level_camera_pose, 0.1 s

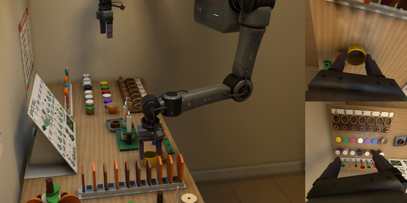R -234 524 2088, 0 100 0, 41 0 -91, 94. L -2 823 1377, 0 100 0, -98 0 -19, 57. Base. Camera 868, 0 40 92, 100 -1 0
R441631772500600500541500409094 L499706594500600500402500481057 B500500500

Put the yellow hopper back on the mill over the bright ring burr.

L499703594500600500402500481047
